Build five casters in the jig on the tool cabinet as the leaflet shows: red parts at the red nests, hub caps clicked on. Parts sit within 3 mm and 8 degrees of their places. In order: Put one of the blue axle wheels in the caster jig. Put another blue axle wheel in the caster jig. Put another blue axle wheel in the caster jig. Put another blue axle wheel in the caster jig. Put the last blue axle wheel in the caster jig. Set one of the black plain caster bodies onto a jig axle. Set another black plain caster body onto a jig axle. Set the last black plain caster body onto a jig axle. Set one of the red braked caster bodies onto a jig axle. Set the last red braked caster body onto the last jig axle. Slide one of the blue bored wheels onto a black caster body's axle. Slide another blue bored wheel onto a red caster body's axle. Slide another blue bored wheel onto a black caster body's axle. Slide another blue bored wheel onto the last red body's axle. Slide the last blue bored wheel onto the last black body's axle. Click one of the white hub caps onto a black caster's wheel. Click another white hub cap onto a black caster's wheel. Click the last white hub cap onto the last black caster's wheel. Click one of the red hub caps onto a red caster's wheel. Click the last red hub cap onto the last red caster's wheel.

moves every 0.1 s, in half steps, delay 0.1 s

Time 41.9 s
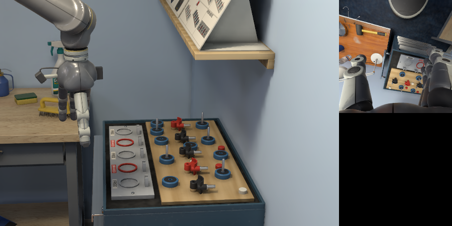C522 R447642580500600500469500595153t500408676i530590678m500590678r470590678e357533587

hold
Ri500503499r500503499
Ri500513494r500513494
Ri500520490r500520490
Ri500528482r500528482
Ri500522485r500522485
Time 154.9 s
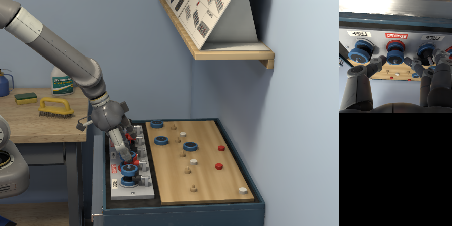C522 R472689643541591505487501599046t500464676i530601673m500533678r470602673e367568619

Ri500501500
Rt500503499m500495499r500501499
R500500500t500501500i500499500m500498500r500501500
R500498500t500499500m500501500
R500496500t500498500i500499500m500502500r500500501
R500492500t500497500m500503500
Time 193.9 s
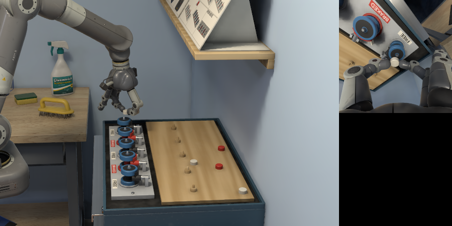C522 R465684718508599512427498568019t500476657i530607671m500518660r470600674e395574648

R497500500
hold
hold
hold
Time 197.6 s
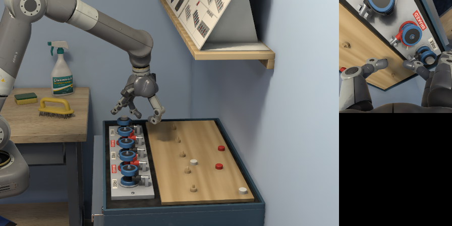C522 R488683694506599512421497561035t500470658i530621660m500528660r470624658e404576644

R567508430500494500500
R566516432498494499500i500502498
R565524434498494499500
R565528434501494498500
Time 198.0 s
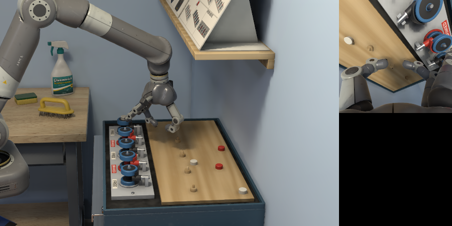C522 R503686679505599512418497557035t500470658i530625657m500528660r470625657e414580642

R563530432501494498500
R563530432498494499500
R562530437498494499500e550532490
R552530447501494498500e543530492
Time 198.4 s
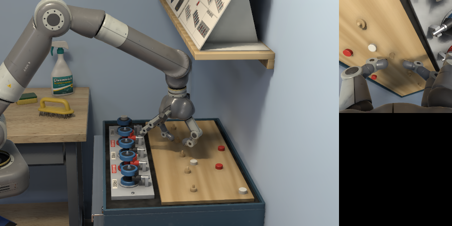C522 R517692664504599513415497553035t500470658i530625657m500528660r470625657e426586639

R541528456501496498500e536524489
R527520470
R518514483498498499500
hold
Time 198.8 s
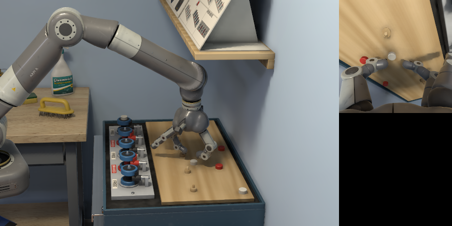C522 R525697656504599513414497551035t500470658i530625657m500528660r470625657e432591637

R502502497
hold
hold
hold
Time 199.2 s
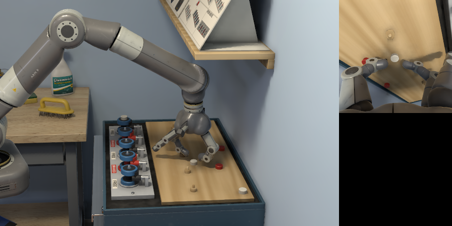C522 R526698655504599513414497550035t500470658i530625657m500528660r470625657e432591637

R500506500501500498500
R500514500
R498520499
R500520500e506504492
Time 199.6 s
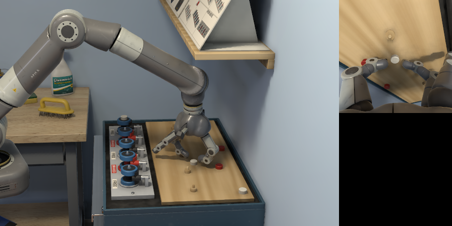C522 R526701655505599513414498550035t500470658i530625657m500528660r470625657e433591637

R500514500e505504486
R500508500e501502488
hold
hold
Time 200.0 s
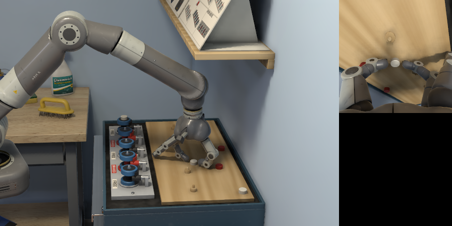C522 R526703655505599513414498550035t500470658i530625657m500528660r470625657e434592635

Rt500504500m500496501
Rt500505500
Rm500495500
Rt500504500m500495500
Rt500503500m500495500
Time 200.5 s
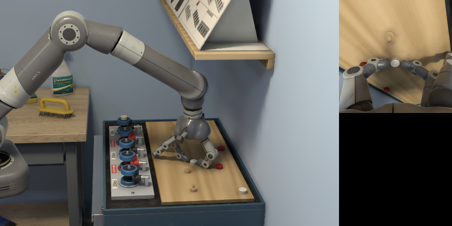C522 R526703655505599513414498550026t500474658i530625657m500523660r470625657e434592635

Rt500503500m500495500
Rt500503500m500495500
Rt500499499i500499501m500498499
Rt500501498i500495504m500496497r500496504
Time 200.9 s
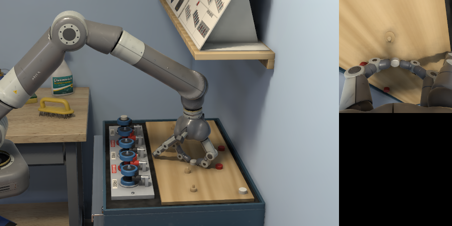C522 R526703655505599513414498550020t500476659i530625657m500519661r470625657e434592635

Ri500493506m500496497r500493506
Rt500504498i500493506m500495498r500493506
Ri500492506r500492506
Ri500492506r500492506
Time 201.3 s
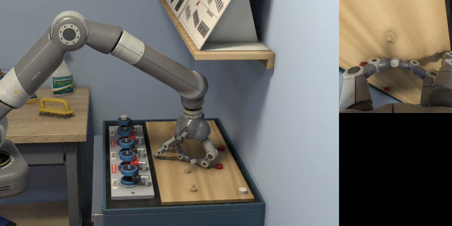C522 R526703655505599513414497550020t500476658i530619662m500518659r470618662e434592635

Ri500492506r500492506
Ri500492506r500492505
R501500498r500493505
R501494498
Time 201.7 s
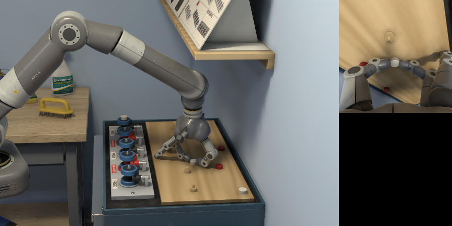C522 R526703655504599514414497550019t500476658i530616664m500518660r470609669e434592635

R501488498i500492505r500495503
R500482500i500493505r500498501
R497480500i500494504
R480472500i500494503r500499500
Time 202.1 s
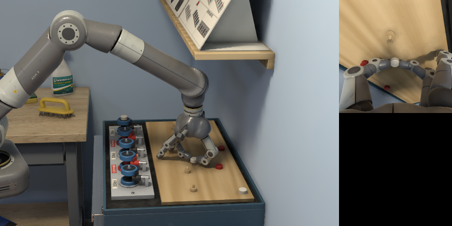C522 R526700655505599514414497550019t500476658i530608670m500518660r470604672e432591634

R460462500i500498501
R438450503i500498501r500498501
R421448506500498500500i500497501r500497501
R413448510
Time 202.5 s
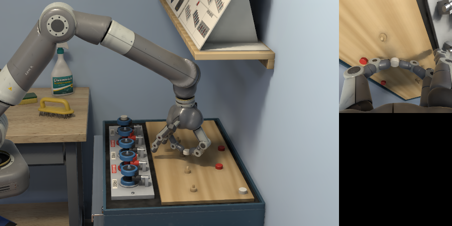C522 R516691655506599514413498550019t500476658i530604672m500518660r470603673e419581633

R409452512
R406466515500498503500
R403482520
R404498525500498503500
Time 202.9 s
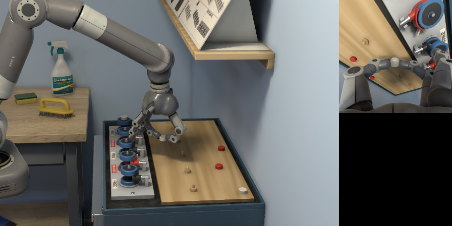C522 R495682658506599514413498549019t500476658i530601673m500518660r470600673e400573631

R406508532499496502500
R419512534
R435510534
R458508526
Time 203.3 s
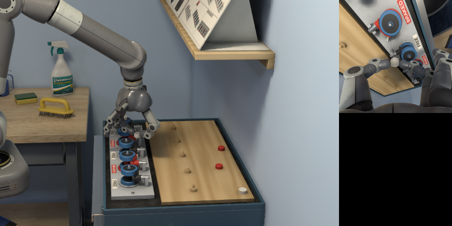C522 R476684665506599513412499547019t500476658i530601673m500518660r470600673e387569630

R473504520500498503500
R485504514
R492502507
hold
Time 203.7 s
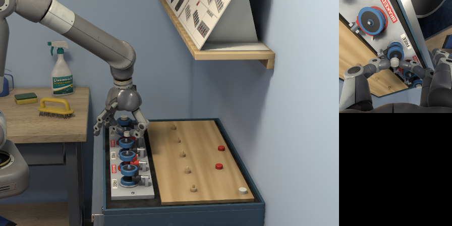C522 R471685669505599513412498547019t500476658i530601673m500518660r470600673e385569630

hold
hold
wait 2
R498506499
R498514496
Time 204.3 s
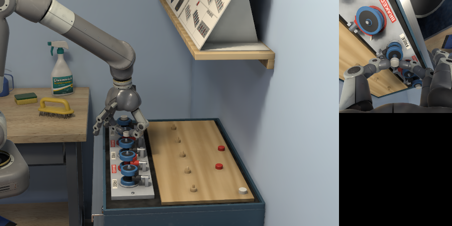C522 R470685669505599514412498547019t500476658i530601673m500518660r470600673e386569630

R500516497
R500514500
R500514500
R498514499
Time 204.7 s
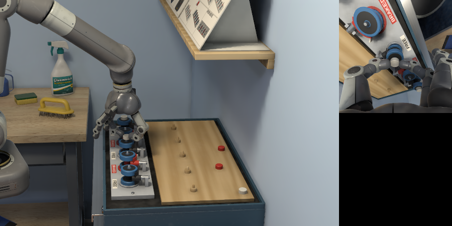C522 R470688668504599514412498547019t500476658i530601673m500518660r470600673e387569630

R500512500
R500510500
hold
R500504500
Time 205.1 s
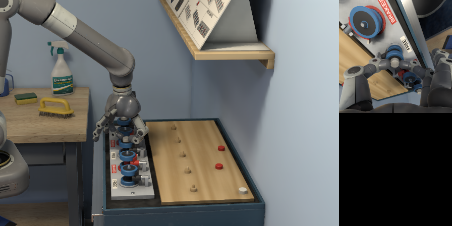C522 R470690668505599514412498547019t500477657i530601673m500518659r470600673e388569631

R500498500
R500492500
R500492500
hold
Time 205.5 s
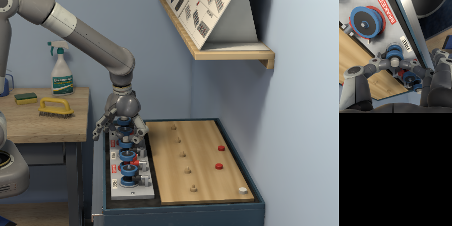C522 R470689668504599514412498547019t500476657i530601673m500519660r470600673e387569630

hold
hold
hold
R500500500t500501500m500497499
R500502500t500500499m500499500
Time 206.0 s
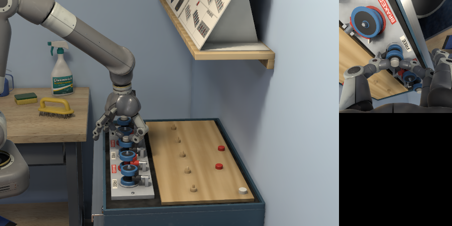C522 R470689668504599514412498547019t500476657i530601673m500519660r470600673e387569630

Rt500498500m500502500
R500496500t500497500m500503500
R500482500t500496500m500504500
R502470497t500494500i500507496m500508500r500507496
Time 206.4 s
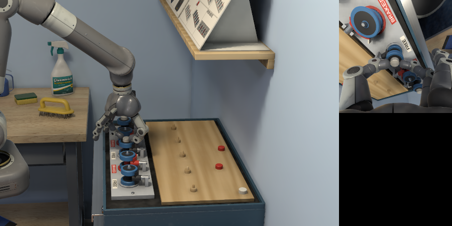C522 R470688668504599514412498547024t500474658i530601673m500521660r470600673e387569630

R518474486500504500500t500496500i500514492r500514492
R539484474500508500500i500518488r500516490
R562490461503510500500i500516489r500514491
R574492451503512500500i500511492r500512491
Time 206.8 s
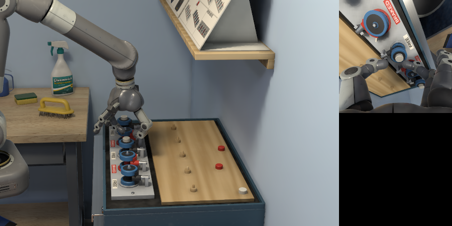C522 R476683664505599514413498550035t500470657i530615665m500528660r470614666e390570630

R578492446501514498500i500507495
R580494447500514497500r500505496
R578502449501516498500
R578510449502516497500i500501499
